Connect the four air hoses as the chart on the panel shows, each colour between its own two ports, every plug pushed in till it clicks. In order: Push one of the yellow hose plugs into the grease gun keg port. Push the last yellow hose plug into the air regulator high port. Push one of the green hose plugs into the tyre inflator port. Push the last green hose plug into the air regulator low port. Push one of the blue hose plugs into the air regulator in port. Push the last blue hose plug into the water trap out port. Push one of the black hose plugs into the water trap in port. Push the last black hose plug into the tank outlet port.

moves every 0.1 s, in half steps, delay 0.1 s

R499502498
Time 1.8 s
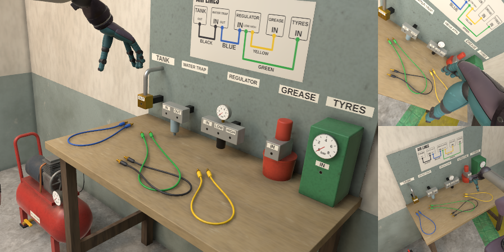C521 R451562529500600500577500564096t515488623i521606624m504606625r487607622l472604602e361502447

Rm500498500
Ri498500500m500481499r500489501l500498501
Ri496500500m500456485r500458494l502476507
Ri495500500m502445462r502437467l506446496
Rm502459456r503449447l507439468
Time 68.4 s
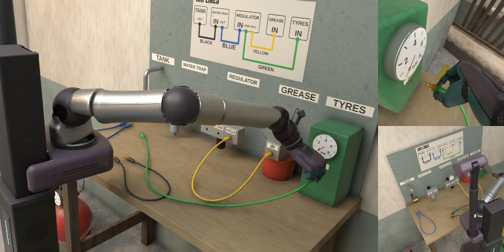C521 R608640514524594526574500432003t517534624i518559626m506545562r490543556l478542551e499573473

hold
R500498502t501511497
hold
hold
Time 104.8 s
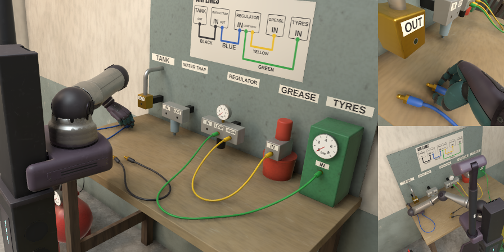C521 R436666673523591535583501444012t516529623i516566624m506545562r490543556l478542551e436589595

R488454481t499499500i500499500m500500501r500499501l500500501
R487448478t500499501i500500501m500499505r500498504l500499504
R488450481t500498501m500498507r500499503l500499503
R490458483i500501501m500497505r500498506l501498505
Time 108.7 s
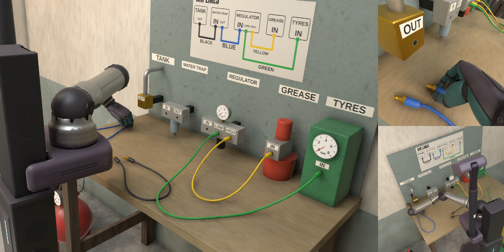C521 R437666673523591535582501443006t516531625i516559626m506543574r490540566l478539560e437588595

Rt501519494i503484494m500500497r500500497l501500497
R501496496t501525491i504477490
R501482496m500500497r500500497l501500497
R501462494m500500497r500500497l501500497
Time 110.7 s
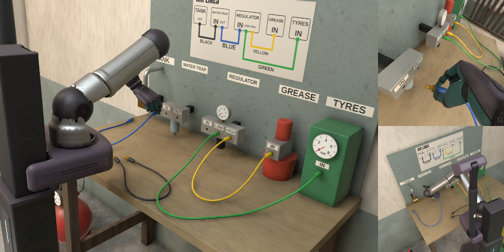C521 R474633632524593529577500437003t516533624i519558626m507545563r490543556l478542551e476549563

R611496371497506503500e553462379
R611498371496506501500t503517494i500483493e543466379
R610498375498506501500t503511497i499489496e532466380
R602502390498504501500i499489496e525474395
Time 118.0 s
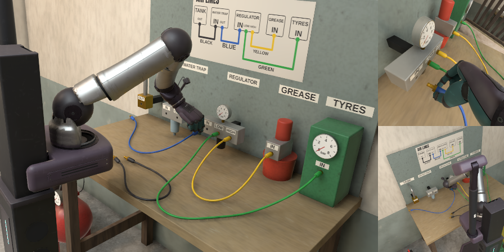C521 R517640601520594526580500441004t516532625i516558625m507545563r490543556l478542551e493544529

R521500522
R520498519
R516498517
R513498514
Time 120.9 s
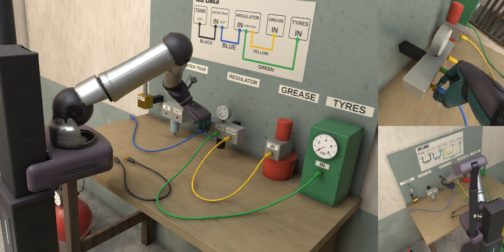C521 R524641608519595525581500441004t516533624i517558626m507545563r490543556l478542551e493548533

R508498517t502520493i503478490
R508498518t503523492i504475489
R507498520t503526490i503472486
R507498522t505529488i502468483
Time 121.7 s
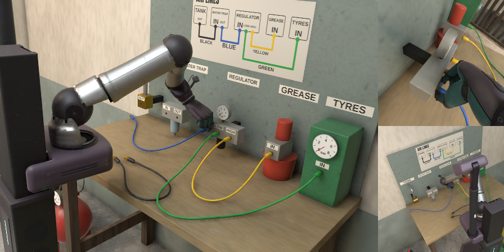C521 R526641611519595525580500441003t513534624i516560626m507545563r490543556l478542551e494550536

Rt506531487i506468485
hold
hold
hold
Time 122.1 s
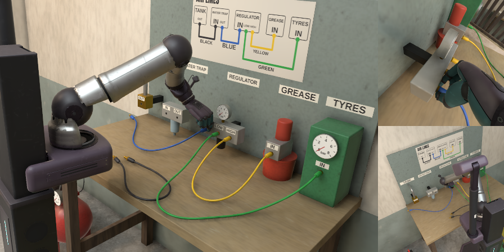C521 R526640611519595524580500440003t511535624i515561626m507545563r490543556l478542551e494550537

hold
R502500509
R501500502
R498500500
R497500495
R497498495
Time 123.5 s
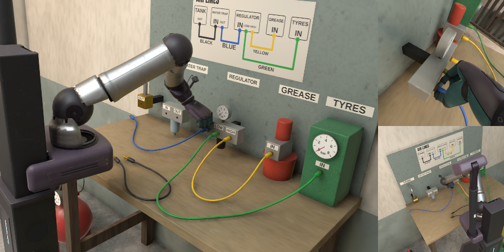C521 R525640610519595525581500441003t515534624i516559626m507545563r490543556l478542551e493549535

Rt500499500i499501500
Rt500497500i497502500
Rt500496499i499504499
R499500498t500491500i499508499m500499505r500498504l501498503
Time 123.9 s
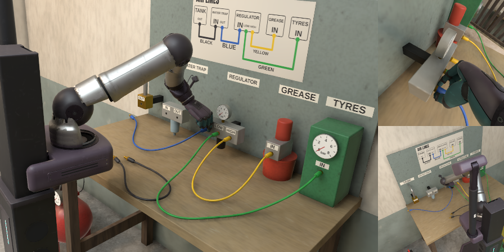C521 R526640610519595526581500441007t514531625i515563627m507545563r490543556l478542551e493549535

Rt500494500i499508498m500499504r500499503l500499503
Ri500504499m500499508r500498507l501498505
Rr500499504l500499503
Ri500499501m500501504r500500504
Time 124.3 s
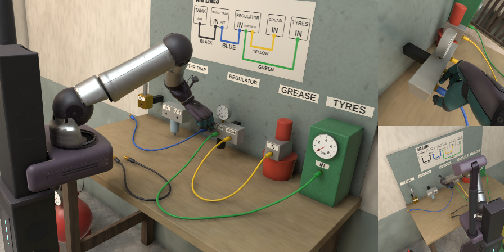C521 R525640610519595526581500441016t514525624i515570625m507543569r490541561l478540555e493549535

Rt501500500m500500502r500500502l500500502
Ri500499500m500500502r500500502
Rr500500502
Ri500499500m499500502r500500502l501500502
Rr500499501
Rr500499501
hold
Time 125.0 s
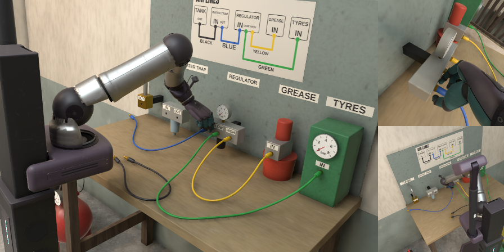C521 R525640610519595526581500441016t515525624i515569626m506543574r490540566l479539559e493549535

R499494498
R492476490
R482456483
R466446487500498500500e486466480
R448446501500496498500e484470492
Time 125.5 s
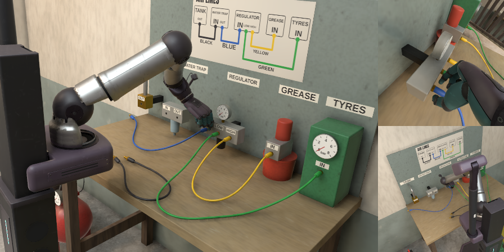C521 R523635609519595526581500442016t515525624i515569626m506543574r490540566l479539559e492545532

R424466532500490498500
R402484562502484499500
R384500584502480499500
R374506596504476499500
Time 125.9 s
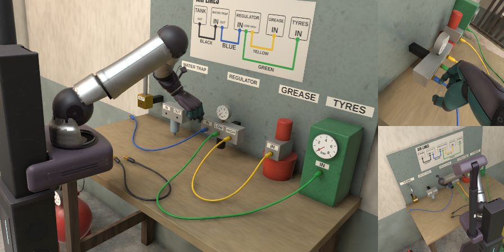C521 R512632615518594527584500446016t515525624i515569626m506543574r490540566l479539559e490543535

R369510601505472497500
R367510602505468497500e468526587
R367510602507468498500
R367510602507466498500
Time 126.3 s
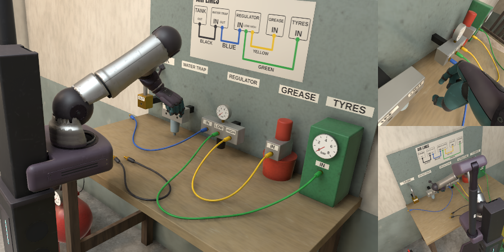C521 R491633631515594532592499460016t515525624i515569626m506543574r490540566l479539559e485545548

R369510603506466500500
R369512601506466500500
R374520598506468500500
R382530592506468500500e449546578
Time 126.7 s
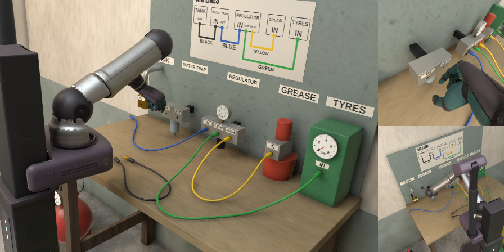C521 R468636650508592537598500479016t515525624i515569626m506543574r490540566l479539559e475551565

R397544579506472500500e455552571
R413556565506476500500e461558562
R431570551506480500500
R442578541504482499500
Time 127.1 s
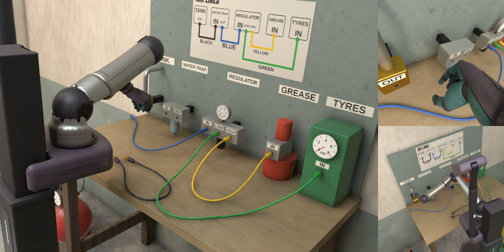C521 R453644662503591541600500493016t515525624i515569626m506543574r490540566l479539559e469559576

R457574532
R467560523502490500500
R481538512
hold
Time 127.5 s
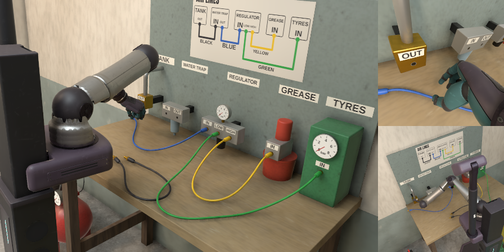C521 R447654667501591541600500499016t515525624i515569626m506543574r490540566l479539559e465566580

R496506501
hold
hold
hold
R501514504502500500500
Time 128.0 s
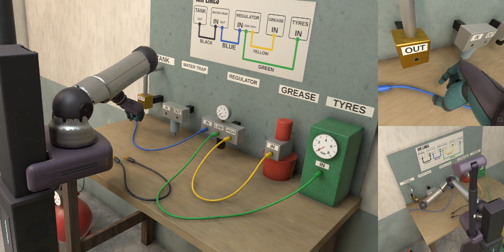C521 R446655667500591542600500500016t515525624i515569626m506543574r490540566l479539559e464567581

R501528511
R500538515
R500538515
R501536513
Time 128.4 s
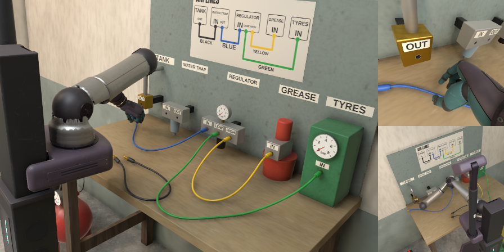C521 R446659669500591542600500500016t515525624i515569626m506543574r490540566l479539559e464570583

R501530513
R499526510
R500520508
hold
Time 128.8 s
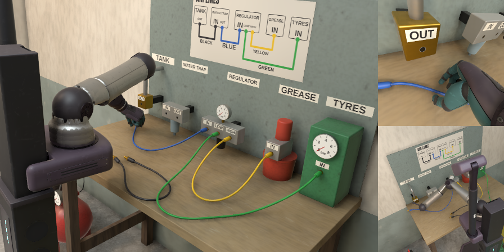C521 R446664671500591542600500500016t515525624i515569626m506543574r490540566l479539559e462574585

R500506500
hold
hold
Rt500505500i500494500
hold
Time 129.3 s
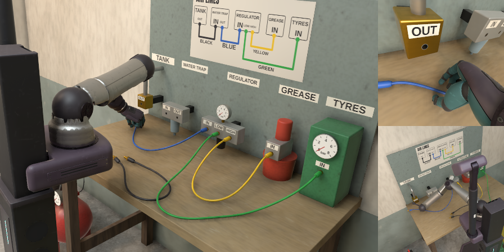C521 R446666672500590543600500500016t515525624i515569626m506543574r490540566l479539559e461576585

Ri500494500
Rt500504500i501492499
Rt500504500i501492499
Ri501492499
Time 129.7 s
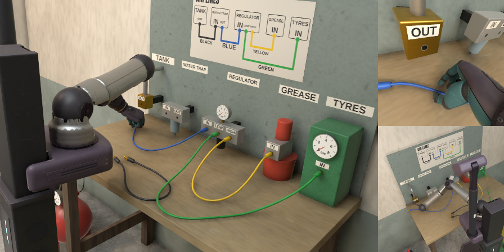C521 R447666672501590543600500500009t515530624i515564626m506543574r490540566l479539559e461576585

Rt499503500i500495500
Rt499503500i500496500
Rt499504500i500496500
Rt499505500i500495500
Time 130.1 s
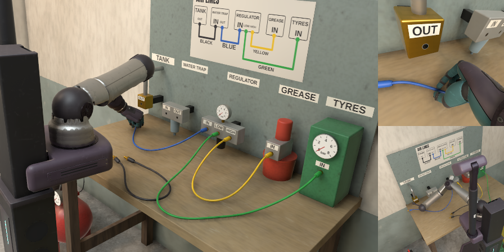C521 R446666672500590543600500500001t516534624i516556625m506543574r490540566l479539559e461576585

Rt499505500
Rt499506500i501495499
R502500492t499507499i501495498
R498498483t499508499
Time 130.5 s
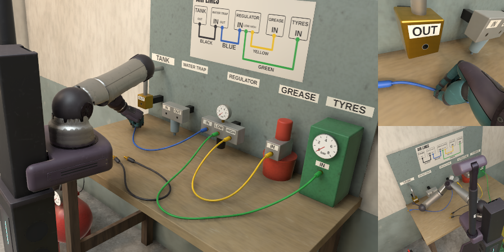C521 R446666672500590543600500500000t516536625i517552626m506543574r490540566l479539559e461576585

R495496470t499509499
R492494457t499511496i501492497m500500499r500500499
R488494443500502500500t501519492i503483493m501500497r500500497l500500497
R484494432500504500500t501522490i504479491
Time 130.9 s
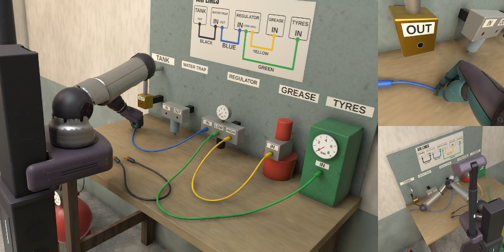C521 R445665669500590543600500500000t516540626i516553626m506543574r490540566l479539559e463574584

R482494423t500515494i502486495m500500497r500500497
R482496417500506500500t500510497i502490497m500500497r500500497l501501498e518482484
R480498415t501509497m500500497r500500497l501501498e518486484
R481498413500506500500t501512496i502486495m500500497r500500497l501501498
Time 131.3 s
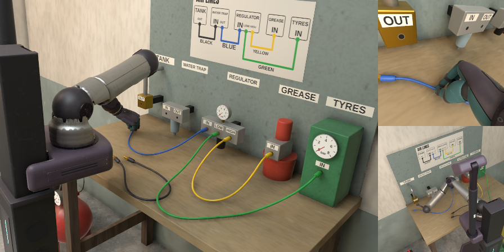C521 R443665658501590543600500498000t515543624i517551626m506543570r490540562l479540556e465570582

R481498413t502518494i503484493m500500497r500500497l500500498
R480498415500506500500t502521493i503482492m500500497l500500498
R483498421t503523491i504479490m500500497r500501497l500500498
R484500432t504524490i505477489l500501498
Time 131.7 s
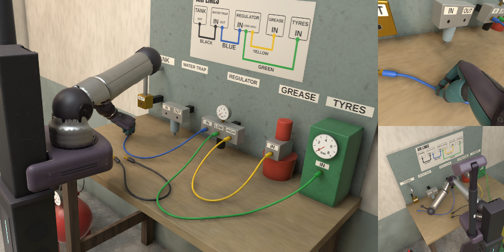C521 R440665644502590543600500495000t514542625i517551625m506543566r490540559l479540553e468567579

R487502445498502500500t504525489i504475488m500501498
R489504454r499501499
R492504465m500501499
Rm500501499r499502499
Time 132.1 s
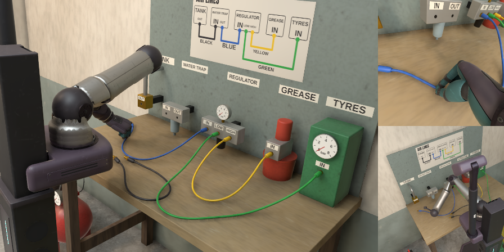C521 R438665635503590543600500493000t513543625i517550625m506544563r490541557l479541551e468566578

Ri504476488l500500499
hold
hold
hold
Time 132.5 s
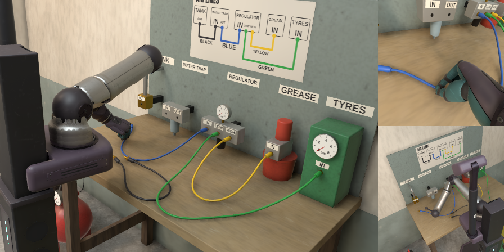C521 R437665633503590543600500493000t513543625i517550625m506545563r490543556l478542551e469565578

hold
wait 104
Rt505523490i504477489
Rt504512495i502489495m500499504r500499502l500500502
Rt503493499i499509501m500498507r500498506l501499503
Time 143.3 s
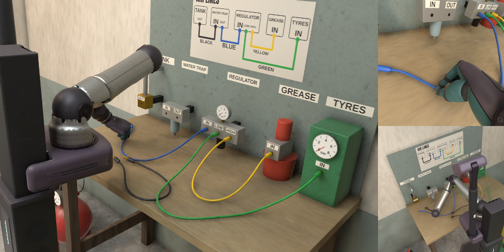C521 R437665633503590543600500493000t513542625i517550625m506545563r490543556l478542551e468565578

Rt502484500i497518501m500499506l500499506
Rt501484500i498521500m500499508r500499507l500499504
Ri497519499m500500506
Ri497516499m500499503r500499503l500500502
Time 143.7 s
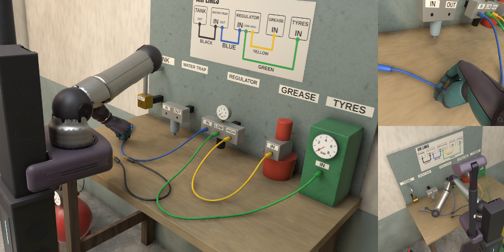C521 R437665633503590542600500493007t515530624i517560625m506543570r490541562l478540556e468566578

Ri497511500m500501501r500500502
hold
Rl501500501
Ri499505502
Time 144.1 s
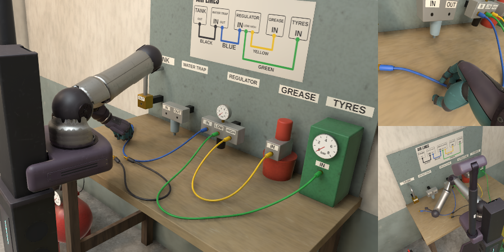C521 R437665632503591542600500493017t515525624i515571624m506544574r490540566l478540558e468566578

Ri499504502
Ri499503502l500499501
Ri499503502
Ri499503501
Ri499503501l501500501
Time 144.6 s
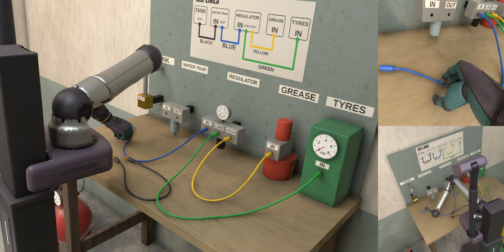C521 R437665632503591542600500493017t515525624i515570625m506544574r490540566l478539559e468565578

R500500498i499503501
R500484492i499502501
R500470492
R502460509502496500500
R506460534502490500500i501498499e507482487
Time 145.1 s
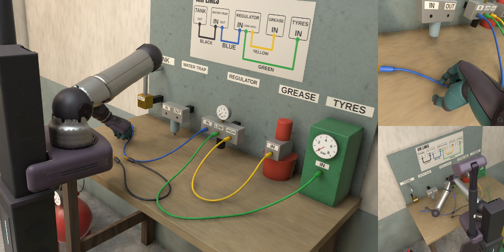C521 R437663632503591542600500493018t515525624i514572626m506544574r490540566l479539560e469563577

R509468568500484500500i501497499
R512478592500480500500i501497499
R512484606500476500500
R513488611500474500500
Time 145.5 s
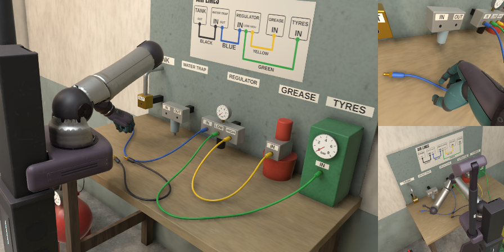C521 R438658640500591542600500500017t515525624i515569625m506544574r490540566l479539560e469562576

R515488611500474500500
R514488607500476500500
R512490590502482500500
R509492568502486500500
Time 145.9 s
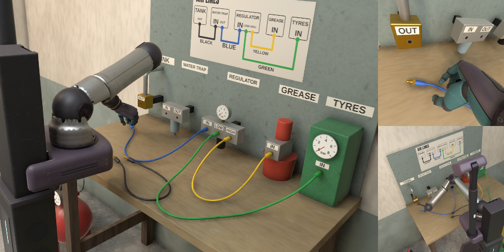C521 R440657658494591541599500514016t515525624i515569625m506544574r490540566l479539560e468563578

R506494541
R503496519
hold
hold
